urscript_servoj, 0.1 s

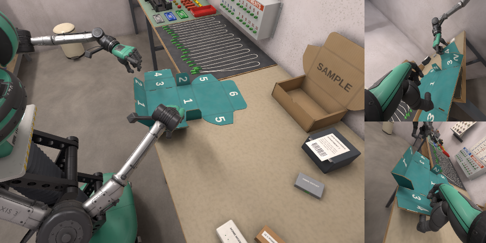R joints 42 28 -44 90 68 -67 -34, 504 -42 80, 2 6 -100, 34 94 6, 28, tips 16 17 107, 16 76 107, 6 43 74, -10 40 66, -22 39 60. L joints -15 57 7 111 115 -42 -73, 442 259 132, 41 -38 -83, -44 72 -54, 29, tips 16 -17 107, 16 -77 108, 6 -43 75, -10 -40 66, -22 -39 59. Torso joints 339. Base. Camera 419 -531 693, 17 62 -76, 95 -30 -4
servoj([0.7323, 0.4917, -0.7601, 1.5640, 1.1812, -1.1748, -0.5911]) # right
rq_move(180) # right
set_thumb([0.016, 0.017, 0.107]) # right
set_index([0.016, 0.076, 0.107]) # right
set_middle([0.006, 0.043, 0.074]) # right
set_ring([-0.010, 0.040, 0.066]) # right
set_little([-0.022, 0.039, 0.060]) # right
servoj([-0.2573, 0.9942, 0.1269, 1.9313, 2.0128, -0.7351, -1.2826]) # left
rq_move(179) # left
set_thumb([0.016, -0.017, 0.107]) # left
set_index([0.016, -0.077, 0.108]) # left
set_middle([0.006, -0.043, 0.075]) # left
set_ring([-0.010, -0.040, 0.066]) # left
set_little([-0.022, -0.039, 0.059]) # left
set_torso([0.339])
set_base([0.000, 0.000, 0.0000])

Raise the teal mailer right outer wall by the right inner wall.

servoj([0.7321, 0.4969, -0.7247, 1.5324, 1.2942, -1.1849, -0.7386]) # right
rq_move(182) # right
set_index([0.016, 0.077, 0.107]) # right
set_little([-0.021, 0.039, 0.060]) # right
servoj([-0.2122, 1.0129, 0.1200, 1.9136, 2.0202, -0.7525, -1.2568]) # left
rq_move(180) # left
set_ring([-0.010, -0.040, 0.067]) # left
set_little([-0.021, -0.039, 0.060]) # left
